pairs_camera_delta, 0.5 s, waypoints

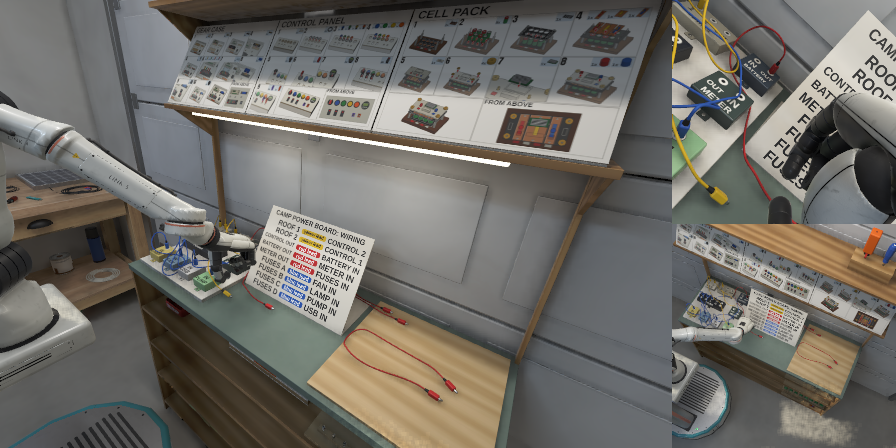R -326 164 959, -1 89 45, 45 -40 80, 9, tips 24 45 155, 25 89 156, 9 61 105, -14 57 94, -30 55 85. Base. Camera 662, 6 -91 -40

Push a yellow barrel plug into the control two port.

position x=+10 y=+15 z=+0 rotation rx=-4.1 ry=-2.8 rz=-1.1 grip=-1 thumb thumb_x=+0 thumb_y=+0 thumb_z=+0 index index_x=+0 index_y=-1 index_z=+0 middle middle_x=+0 middle_y=+0 middle_z=+0 ring ring_x=+0 ring_y=+0 ring_z=+0 little little_x=+0 little_y=+0 little_z=+0
